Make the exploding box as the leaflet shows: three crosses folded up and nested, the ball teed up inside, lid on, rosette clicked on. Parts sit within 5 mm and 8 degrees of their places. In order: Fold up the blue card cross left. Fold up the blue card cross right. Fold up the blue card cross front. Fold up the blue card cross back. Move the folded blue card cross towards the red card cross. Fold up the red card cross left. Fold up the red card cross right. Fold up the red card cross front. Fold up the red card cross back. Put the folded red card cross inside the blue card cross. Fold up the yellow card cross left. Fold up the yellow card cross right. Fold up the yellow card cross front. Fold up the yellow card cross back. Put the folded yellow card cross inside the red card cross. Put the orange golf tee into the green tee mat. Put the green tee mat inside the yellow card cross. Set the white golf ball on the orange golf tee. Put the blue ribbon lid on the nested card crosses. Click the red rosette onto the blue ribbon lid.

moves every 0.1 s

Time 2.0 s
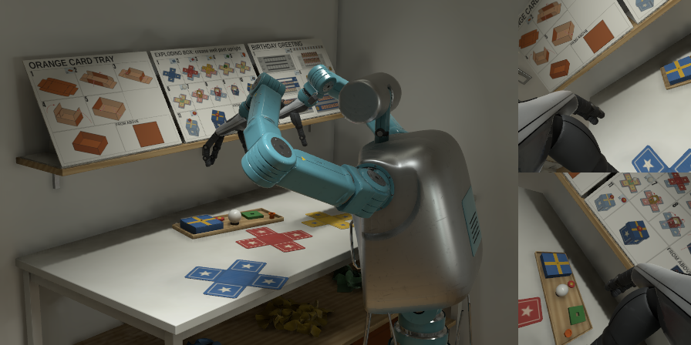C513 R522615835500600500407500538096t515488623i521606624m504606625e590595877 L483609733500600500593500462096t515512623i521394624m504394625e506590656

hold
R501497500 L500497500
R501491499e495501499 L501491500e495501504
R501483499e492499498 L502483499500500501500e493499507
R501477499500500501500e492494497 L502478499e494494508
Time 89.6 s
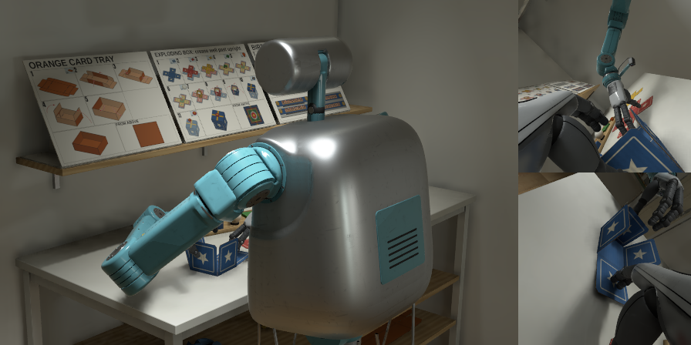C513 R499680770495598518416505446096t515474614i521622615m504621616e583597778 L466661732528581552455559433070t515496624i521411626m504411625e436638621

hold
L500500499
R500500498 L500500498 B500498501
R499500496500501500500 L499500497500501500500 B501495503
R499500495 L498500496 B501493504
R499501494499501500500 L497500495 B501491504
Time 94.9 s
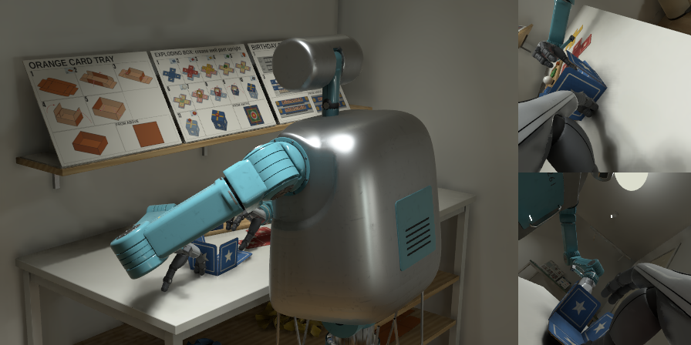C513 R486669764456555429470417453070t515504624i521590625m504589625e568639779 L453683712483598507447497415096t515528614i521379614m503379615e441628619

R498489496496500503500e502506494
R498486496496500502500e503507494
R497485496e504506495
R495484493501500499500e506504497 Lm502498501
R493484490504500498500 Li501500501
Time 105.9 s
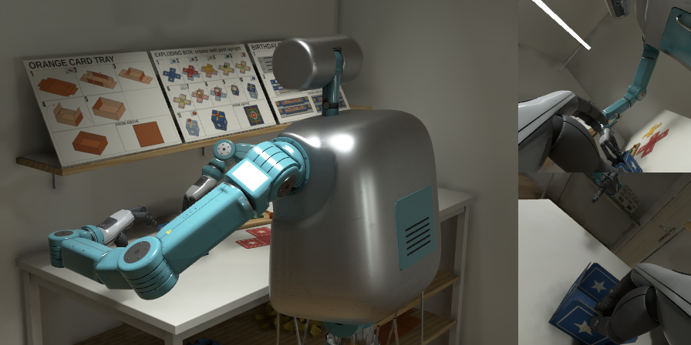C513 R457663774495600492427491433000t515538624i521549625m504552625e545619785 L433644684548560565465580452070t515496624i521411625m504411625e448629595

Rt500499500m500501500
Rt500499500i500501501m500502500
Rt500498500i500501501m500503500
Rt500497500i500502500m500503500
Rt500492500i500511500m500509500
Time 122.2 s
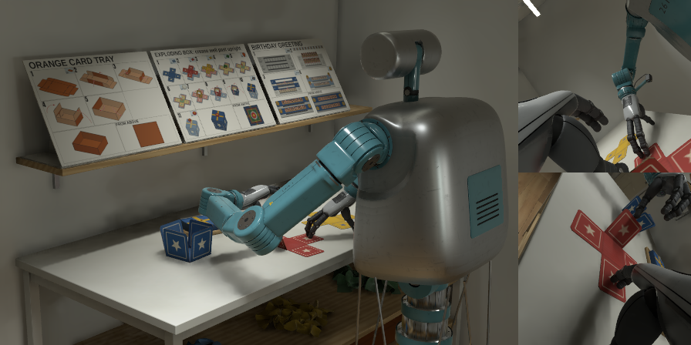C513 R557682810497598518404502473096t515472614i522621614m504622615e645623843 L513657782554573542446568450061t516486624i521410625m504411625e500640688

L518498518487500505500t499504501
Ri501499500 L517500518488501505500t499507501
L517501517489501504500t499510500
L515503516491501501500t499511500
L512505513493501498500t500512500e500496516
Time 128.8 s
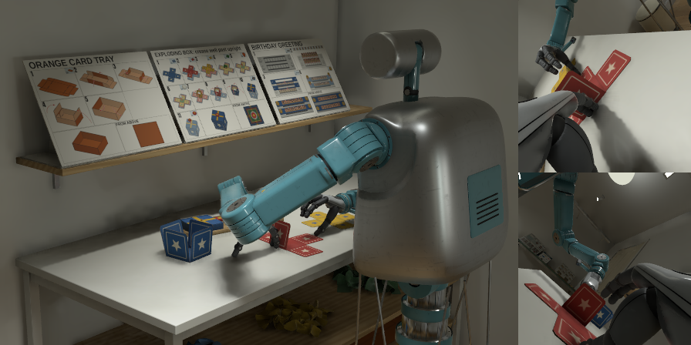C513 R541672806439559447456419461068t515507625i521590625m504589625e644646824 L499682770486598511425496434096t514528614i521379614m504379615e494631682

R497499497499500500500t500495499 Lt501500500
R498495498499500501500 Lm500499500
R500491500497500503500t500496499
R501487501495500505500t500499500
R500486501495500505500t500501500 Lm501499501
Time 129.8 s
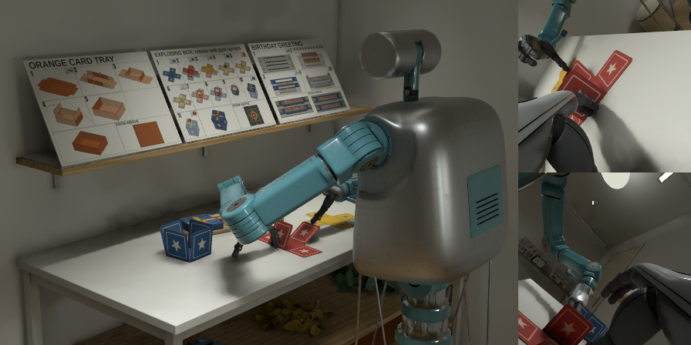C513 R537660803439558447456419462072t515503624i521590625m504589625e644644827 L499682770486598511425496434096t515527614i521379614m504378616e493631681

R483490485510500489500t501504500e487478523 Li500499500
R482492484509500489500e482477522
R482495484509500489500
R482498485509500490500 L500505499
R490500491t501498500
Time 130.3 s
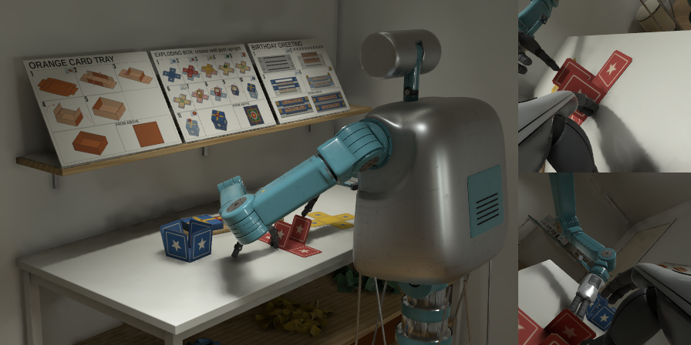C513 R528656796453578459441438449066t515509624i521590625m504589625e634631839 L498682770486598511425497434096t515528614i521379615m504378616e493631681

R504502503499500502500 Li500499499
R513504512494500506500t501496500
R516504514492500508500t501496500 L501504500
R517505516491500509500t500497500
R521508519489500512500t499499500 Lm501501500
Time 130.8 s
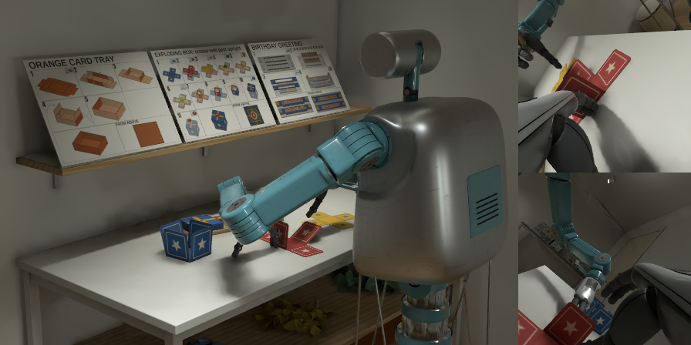C513 R534657800446570453447428455070t516504624i521590625m504589625e641637834 L498682770486598511425497434096t515527614i521378614m504377615e493631681

R522513520489500513500
R520517518490500512500
R514515513493500508500
R507508506 Lm501501501
Li500501501
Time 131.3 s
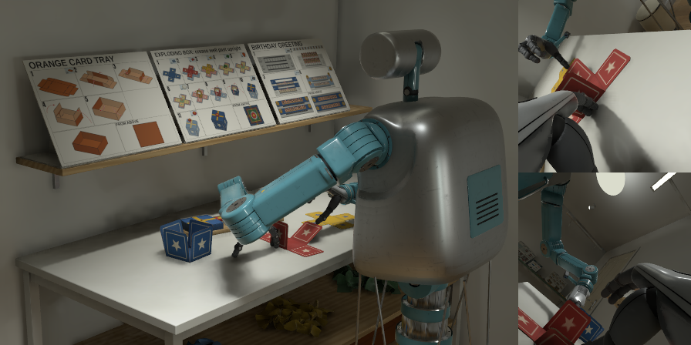C513 R542662807435552444461415466071t515504624i521590625m504589625e647645825 L499683770486598511425496434096t515528614i521378614m504378615e494631682

R499501500500500500500 Lm501501502
hold
Li501501501
hold
L500505499498501501500
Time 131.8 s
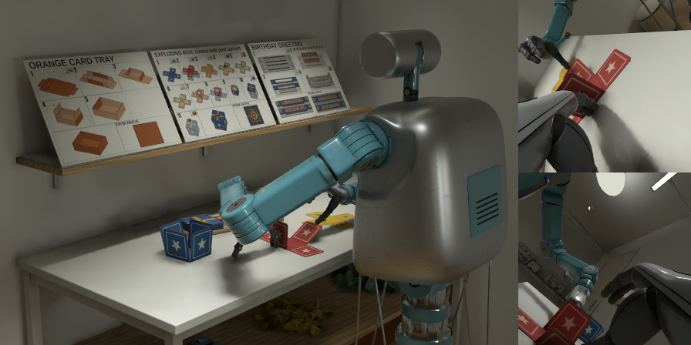C513 R542662807435552444461415466071t515504624i521590625m504589625e647646825 L499682770486598511425496434096t515528614i521378615m504378615e493631682

R499500498500502499500 L499505501498502501500i500501500
R499499495501504499500 L498504502498504501500
R498500495501503499500
R497501497 L500504501
R495499496
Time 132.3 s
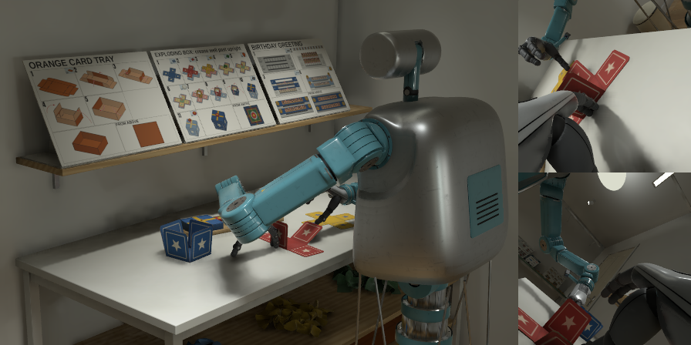C513 R541662806434553447458415467071t515504624i521590625m504589625e648646824 L498682771487598512422497437096t515527614i521379614m505378616e493631683

R493496495501500499500
R488491491504500494500 Lm500500501
R483488487507500490500
R481487486507500488500
R482489488504500488500
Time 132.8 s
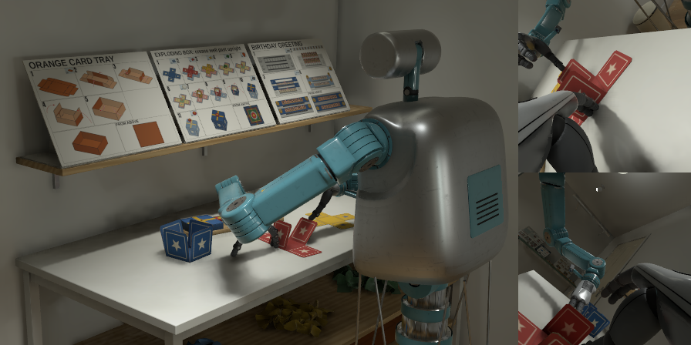C513 R535658800442565452448424460071t515504624i521590625m504589625e644640831 L498682771487598512422497437096t515528614i521379614m505378616e493631683

R483492489502500489500 Lm499500500
R483495490500500491500
R483497490497500494500e480493506 L499504499
R485499491494500498500 L498504498
R488501493491501503500 L497504498
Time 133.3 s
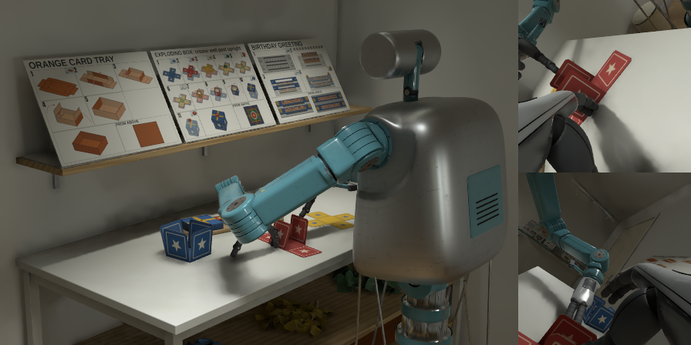C513 R526656795451572450438431462070t515504624i521590625m504589625e633636835 L498683771487598512422497437096t515528614i521378614m504377615e493631683

R491502496488502507500 L497504498i500501500
R494504498486502509500
R495506498487503509500 Lm500502502
R493508496493502504500 Li500502501m500503502
R490510494499500499500 L499503498
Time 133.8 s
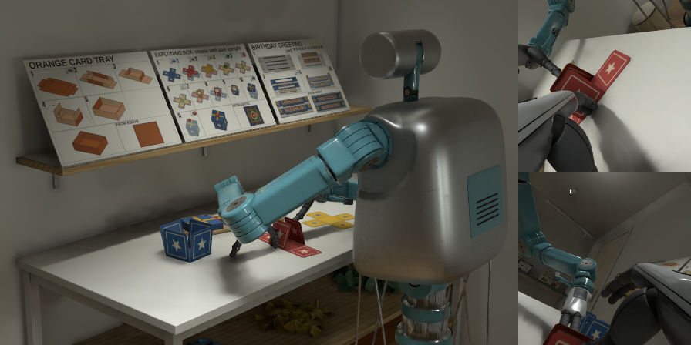C513 R522657792442553439447418479070t515504624i521590625m504589625e631648823 L497683771487598512422497438096t515528614i521378613m504376615e493631683

R487511492 L498503498i500502502m500504502
R487512490 Lm500505503
R488514490 L497503497m500506503
R490516491e489504492 L496503497
R491517493 L494502495m500507502
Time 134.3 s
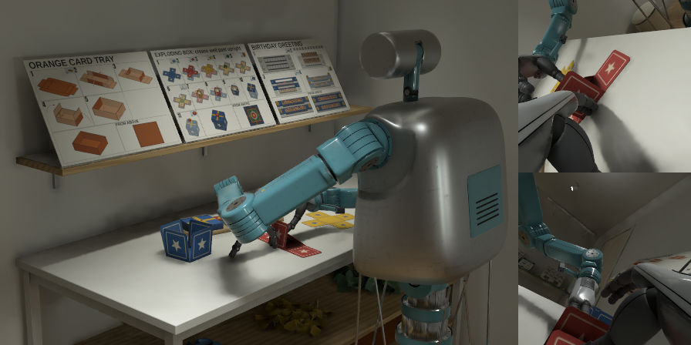C513 R516664787443555439446419479070t515504624i521590625m504589625e624650819 L497683770487598512422497437096t515528614i521378614m504376615e493631682

R493516495 L493501494
R496511496 Li500502501m501507502
Lm501505502
hold
Rt500498500
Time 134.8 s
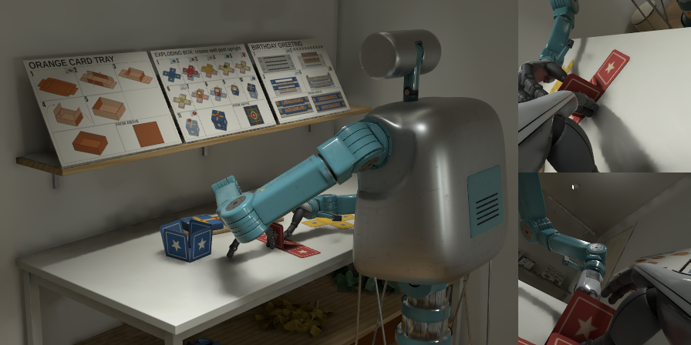C513 R514668786443555439445419479069t515506624i521590625m504589625e622651816 L495682769486598511422496437096t515527614i521379615m504379616e493630681

Lm501503502
Rt500497500
Li501501500m501503501
Rt500496500
Lm501502501
hold
Rt500495499
L499502499i500499500m502502501
R501500501t499492499i500503500m500503500 L499501498499500500500t500497502i500501502m501504503
R505494504502500499500t499485499i500508500m500509500 L497497495503499495500t500492505i500507505m500508506
R510488506505501498500t500480498i500512500m500514500 L495492492507499489500t500488507i500513508m500512508
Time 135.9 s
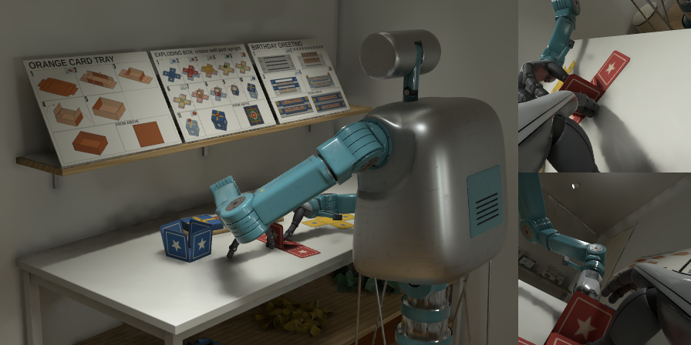C513 R515668787443556440445420478079t515499624i521593626m504593625e623651818 L495682768489599513423500437096t515525616i521381616m505382619e493630680

R514485506509500498500t500479495i500515497m500516498 L495489492510499486500t500490506i500514508m500512507
R516488506513499498500t500487495i500514495m500515496 L495489491511499485500i500512506m500513504
R516492507516498498500i500509495 L495490492511499484500t500497502i500512504m500513502
R516496507517498497500t500499499i500507496 L495490492511498484500t500494502i500511501m500511500
R516498508517499495500t501501500i500505497m500502499e510467530 L495490492510498485500t500490502i500510500m500512500
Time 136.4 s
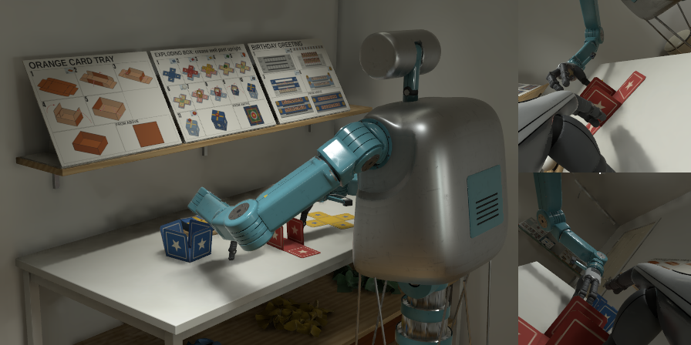C513 R522663790446570453442429460096t515479619i521608623m504612622e631641831 L493676765514594530428531438096t515514622i521400626m504400625e496633673

R515497507517500493500i500504497 L495490491510499485500t500489502i500509500m500505500
R504495501514500489500i500504497 L495491492511499485500t500492501i500505500m500505500
R493494494511500486500i500504497 L496491492511498485500t500494500
R487494491510500484500t499500500i500504497 L495491492510498484500t500495500
R487494491509500483500i501504497 L496491492510499484500t500495500
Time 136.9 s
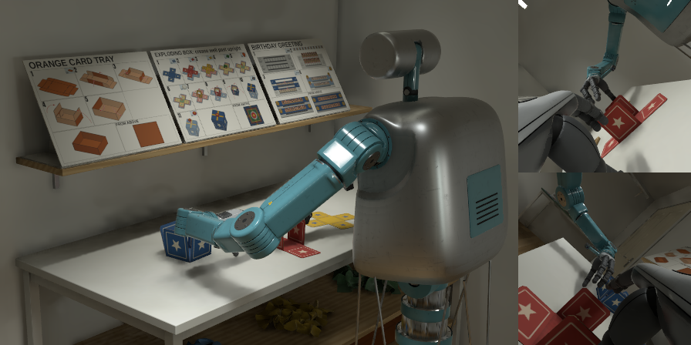C513 R524661791464590476430457443096t516481619i521608623m504613621e623619844 L492669761540577550445564446075t515500624i521410625m504410625e499637672

R487494491509501483500i501504497 L496491493511499485500i500502500m500502500
R487494492509501485500i501504497 L497492493510499486500t501490501i500507500m500504500
R492496495506501491500i500504497 L498495495506499491500t500497500i500502500m500501500
Ri500504497 Lt500501500i500498500m500499500
Ri500504497 Lt500503499
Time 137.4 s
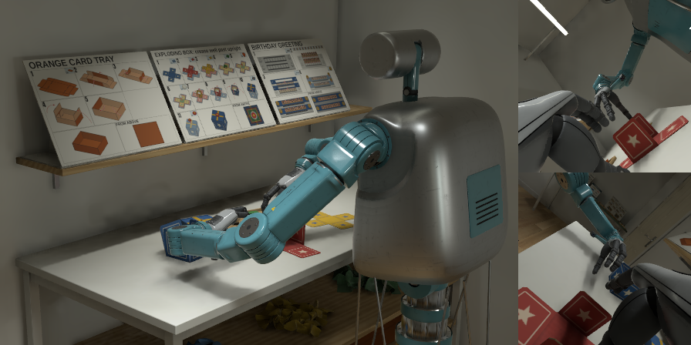C513 R520659788484598487422479441096t515481619i521609623m504613621e609612843 L491665758553560560460580455066t515494625i521413625m504412625e502640674

R500500500i500504497 Lt500502500
Ri500504497
Ri500504497
R500500499i500504497
Ri500504497
Ri500504497
Ri501504497
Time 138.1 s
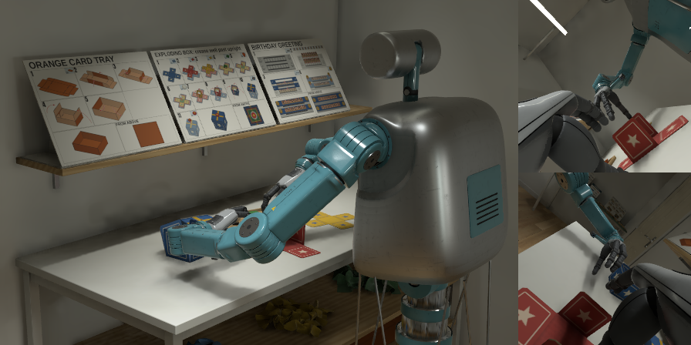C513 R520659788484598487422479440096t515481619i521609623m504613621e609612843 L491665758553560560460580455070t515496625i521411625m504411625e502640674

Ri501504497
Ri501504497
R500505500502499498500t500507503i500492502m500495503
R501514501504499495500t500512505i500487502m500489504
R501521501506500492500t500512504i500491501m500488503
R501525501507500491500t500509502i500498499m500489501
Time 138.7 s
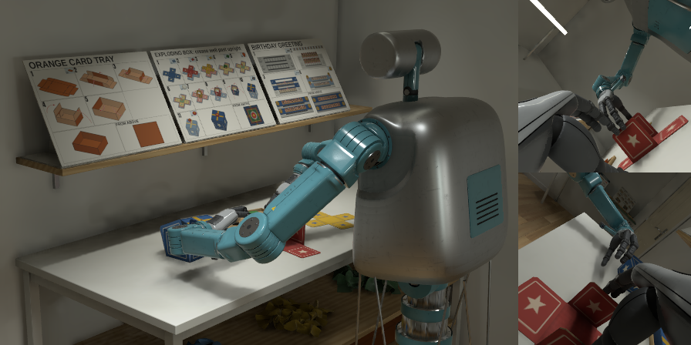C513 R521666789492599493422490439092t515492624i521596625m504602625e606612841 L491665758553560560460580455070t515496625i521411625m504411625e502640674

R501524500506500492500t500507501i500499500m500494501
R500521500505500494500t500503500m500495500
R500515500504500496500i500498500
R500507500t500507501i500496500m500498500
Rt500522501i500487501m500493500
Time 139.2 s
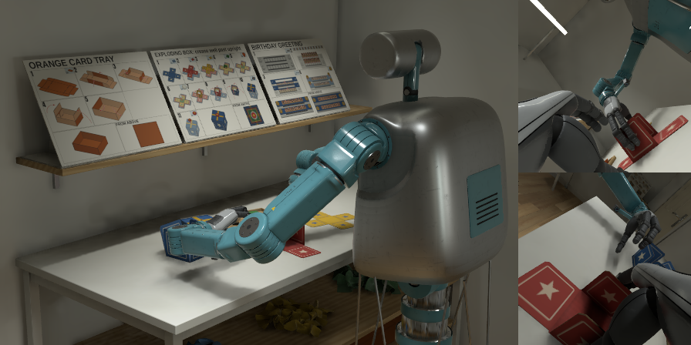C513 R521674789501600500421500438079t515500625i521593626m504596625e601614838 L491665758553560560460580455070t515496625i521411625m504411625e502640674

R500500500t501529500i500483501m500490500
Rt501515500i500491501m500494500
Rt500507499i500493499m500493500
Rt500503499i500493499m500490500
Rt500502499i500497499m500496500
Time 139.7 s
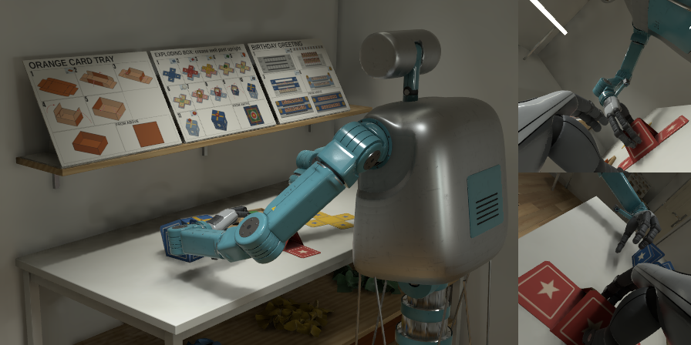C513 R521674789500600500421500438045t516520625i521578626m504582625e601614838 L491665758553560560460580455070t515496625i521411625m504411625e502640674

Rt500500501i500502501m500505500
Rt500499501i500504501m500508500
Rt500498501i500504501m500507500
Rt500497500i500503500m500505500
Ri500502500m500502500
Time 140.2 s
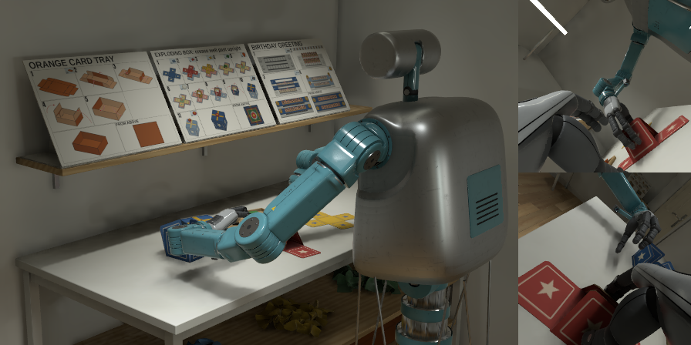C513 R521674789500600500421500438054t515518626i521583627m504591625e601614838 L491665758553560560460580455070t515496625i521411625m504411625e502640674

Rm500499500
Rm500497500
R500500500500508500500m500496500
R500500500500522500500m500495500
R501501500500535499500m500495500e507515497
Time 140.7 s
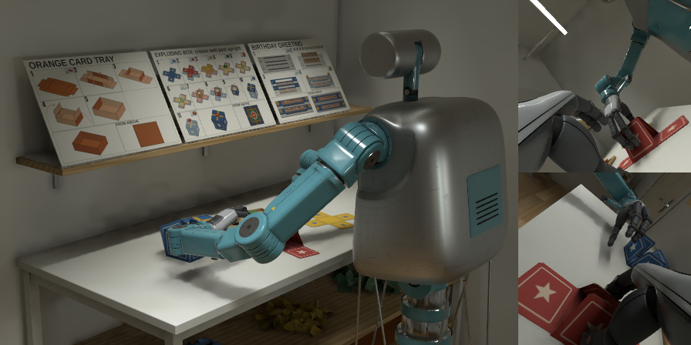C513 R521674789501600500410501457053t515517625i521584627m504586625e602614839 L491665758553560560460580455070t515496625i521411625m504411625e502640674

R500501500500544500500
R499500500500549501500
R499499500500551501500
R499499499501552500500
R499500499501552500500e475521467
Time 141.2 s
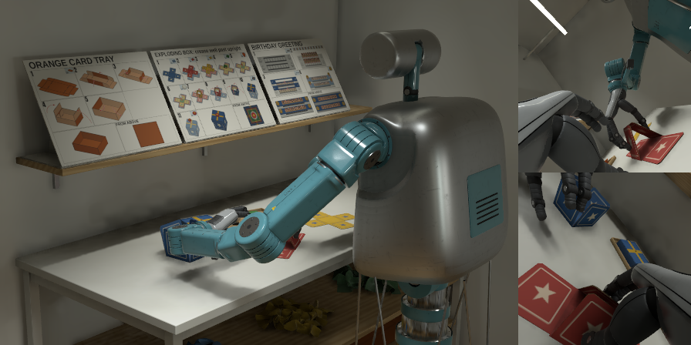C513 R521674789500600499411501546052t515517625i521584627m504584625e599628829 L491665758553560560460580455070t515496625i521411625m504411625e502640674

R500500499501551500500
R500500500501551500500
R501500499501538499500
R501501499501517499500
hold
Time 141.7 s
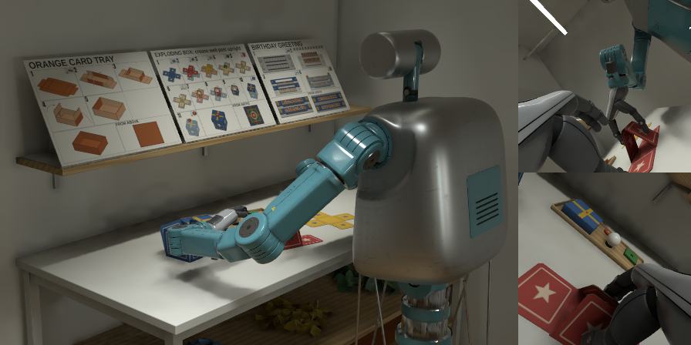C513 R521674789500600500455500589052t515517625i521584627m504584625e589635813 L491665758553560560460580455070t515496625i521411625m504411625e501640674

hold
R500500499
B500501499
R501500500500499500500 L502500499e499498496 B500504496
R502500500e501497504 L504500498500499500500 B501507493
